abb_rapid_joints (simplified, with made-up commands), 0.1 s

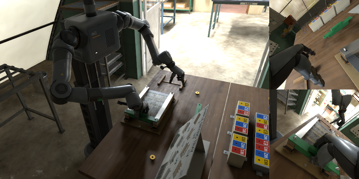R joints 38 50 -68 108 84 -52 -52, 412 -57 77, -3 -1 -100, -22 98 -1, 22, tips 17 27 123, 25 65 125, 6 65 124, -14 65 121. L joints -14 69 -32 117 5 -47 78, 440 365 94, 0 0 -100, -96 -29 0, 63, tips 17 9 123, 28 -97 126, 6 -44 75, -13 -41 66. Torso joints 817. Base. Camera 991 -745 893, -54 62 -57, 78 63 -6
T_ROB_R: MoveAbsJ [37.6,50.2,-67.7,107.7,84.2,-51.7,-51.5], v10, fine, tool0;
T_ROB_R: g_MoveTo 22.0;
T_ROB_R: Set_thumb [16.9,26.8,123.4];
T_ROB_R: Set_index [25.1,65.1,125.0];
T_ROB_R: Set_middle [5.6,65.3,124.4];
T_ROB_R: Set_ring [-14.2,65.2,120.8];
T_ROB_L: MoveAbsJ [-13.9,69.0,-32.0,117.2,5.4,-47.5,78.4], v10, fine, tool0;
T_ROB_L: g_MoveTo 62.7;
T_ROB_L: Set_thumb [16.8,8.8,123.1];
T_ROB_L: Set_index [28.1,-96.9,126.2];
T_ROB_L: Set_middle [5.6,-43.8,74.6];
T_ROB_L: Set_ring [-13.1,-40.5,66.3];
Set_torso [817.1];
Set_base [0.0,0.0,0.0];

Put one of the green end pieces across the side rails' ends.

T_ROB_R: MoveAbsJ [37.9,49.7,-67.6,106.9,84.6,-52.0,-51.9], v40, fine, tool0;
T_ROB_R: g_MoveTo 6.8;
T_ROB_R: Set_thumb [20.0,56.6,112.5];
T_ROB_R: Set_index [23.2,46.1,118.7];
T_ROB_R: Set_middle [5.6,56.7,121.2];
T_ROB_R: Set_ring [-14.2,61.9,119.8];
T_ROB_L: MoveAbsJ [-13.8,69.0,-32.1,117.1,5.4,-47.6,78.3], v10, fine, tool0;
T_ROB_L: g_MoveTo 62.6;
T_ROB_L: Set_thumb [17.1,8.2,123.3];
T_ROB_L: Set_index [28.3,-101.2,124.6];
T_ROB_L: Set_middle [5.6,-43.8,74.1];
T_ROB_L: Set_ring [-13.2,-40.5,65.8];
